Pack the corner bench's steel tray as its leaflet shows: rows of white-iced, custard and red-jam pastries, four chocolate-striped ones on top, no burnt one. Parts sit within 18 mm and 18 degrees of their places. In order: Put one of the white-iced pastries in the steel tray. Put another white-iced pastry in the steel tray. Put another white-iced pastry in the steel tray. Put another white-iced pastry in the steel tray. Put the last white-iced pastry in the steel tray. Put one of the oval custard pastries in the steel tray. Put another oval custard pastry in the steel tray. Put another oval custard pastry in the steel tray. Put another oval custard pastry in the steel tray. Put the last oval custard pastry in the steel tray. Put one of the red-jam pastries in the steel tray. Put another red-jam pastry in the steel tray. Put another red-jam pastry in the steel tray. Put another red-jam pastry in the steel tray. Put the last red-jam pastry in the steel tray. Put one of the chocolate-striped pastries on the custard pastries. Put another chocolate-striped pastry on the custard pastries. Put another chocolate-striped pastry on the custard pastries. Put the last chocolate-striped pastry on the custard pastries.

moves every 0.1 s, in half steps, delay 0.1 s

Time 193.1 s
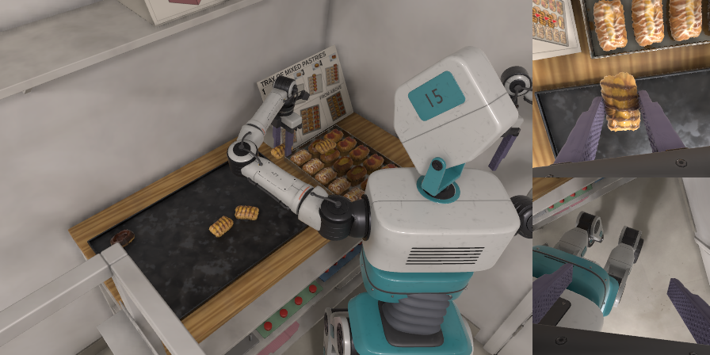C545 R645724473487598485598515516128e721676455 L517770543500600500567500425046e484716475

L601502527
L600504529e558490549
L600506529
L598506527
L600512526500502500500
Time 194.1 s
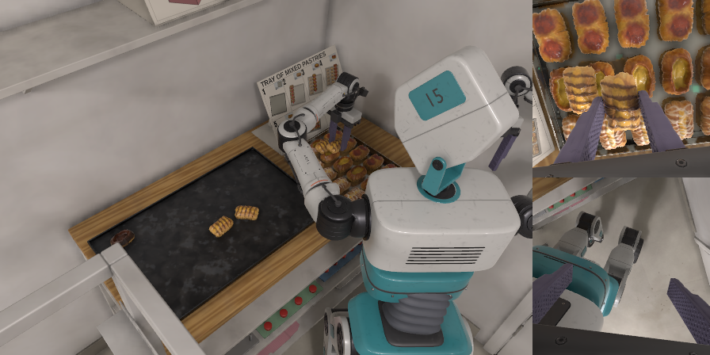C545 R645724473487598485598515516128e721676455 L567777557499600499566500425046e519716499

hold
hold
hold
hold
L500520500
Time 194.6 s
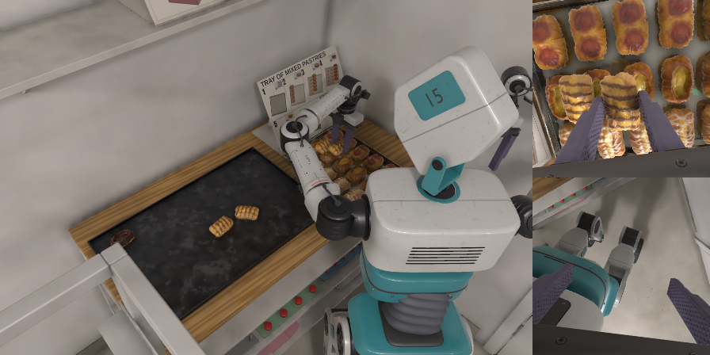C545 R645724473487598485598515516128e721676455 L568779557500600500566500425046e521718499

L498542499
L498548499
L500538500
L500522500
hold
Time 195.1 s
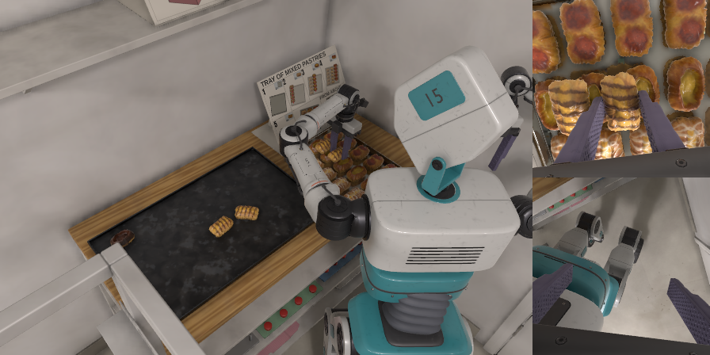C545 R645724473487598485598515516128e721676455 L568789557500600500566500425046e520722499

L500500500501502498500
hold
hold
L500500500500500500514
hold
hold
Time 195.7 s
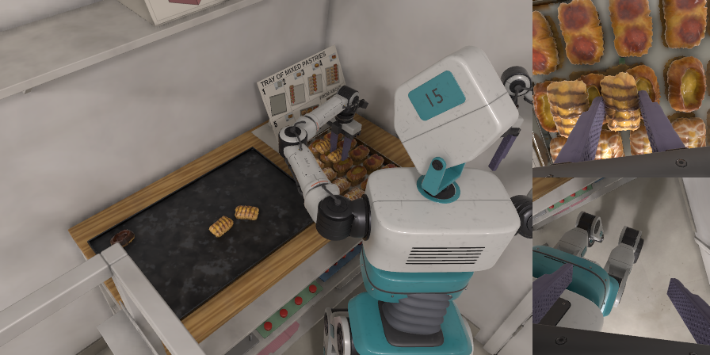C545 R645724473487598485598515516128e721676455 L568789557500600500565500424046e520722499

hold
L500494500
L498468499
L494442495500504500500
L466438475500510500500
